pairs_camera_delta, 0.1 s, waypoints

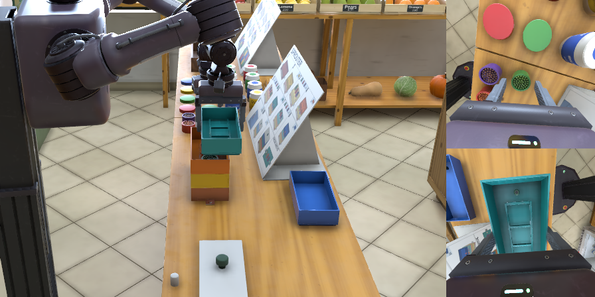R -8 -58 1567, -1 89 45, -100 1 -5, 99. L -46 -128 2009, -2 89 45, 97 -10 24, 60. Base. Camera 840, 2 -89 -45

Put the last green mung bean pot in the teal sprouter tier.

R: position x=-26 y=+0 z=+21 rotation rx=+0.0 ry=-0.1 rz=+0.3 grip=-11 | L: position x=+0 y=+18 z=+8 rotation rx=+0.0 ry=+0.1 rz=-0.1 grip=-28 | base forward=+0 left=+1 turn_left=+0.0
